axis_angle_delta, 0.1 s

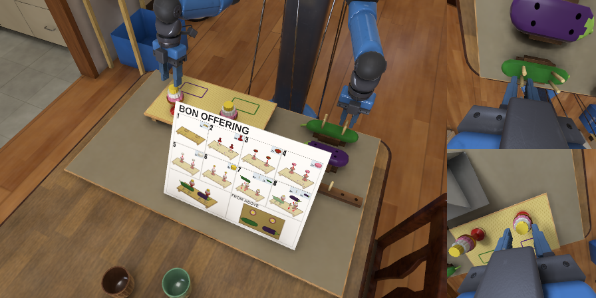R 468 -268 921, 17 -3 -98, -16 -99 0, 43. L 313 285 814, 0 1 -100, 1 -100 -1, 20. Base. Camera 1095 247 1595, -53 -29 -80, -44 90 -3

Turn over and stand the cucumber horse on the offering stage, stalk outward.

right position: 0.0 0.0 0.0; rotation: 0.37 0.91 0.17 0.1
left position: 0.0 0.0 2.7; rotation: 0.00 0.02 1.00 0.5
base: 0.0 0.0 0.0
